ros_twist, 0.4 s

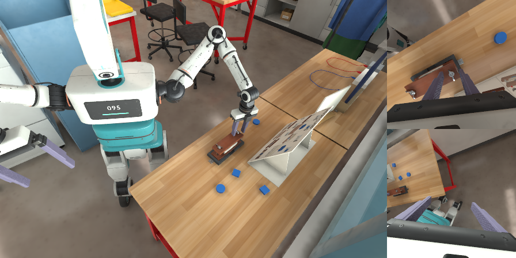R 419 -154 394, -3 26 -97, 19 -95 -26, 128. L 88 579 98, 0 0 -100, -26 97 0, 50. Base. Camera 777 199 948, -65 12 -75, 14 99 4

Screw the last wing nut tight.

right_twist: {linear: {x: 0.000, y: 0.000, z: 0.000}, angular: {x: 0.00, y: 0.00, z: 0.00}}
right_gripper: {position: 0.128}
left_twist: {linear: {x: 0.000, y: 0.000, z: 0.000}, angular: {x: 0.00, y: 0.01, z: 0.04}}
left_gripper: {position: 0.010}
cmd_vel: {linear: {x: 0.000, y: 0.000}, angular: {z: 0.000}}
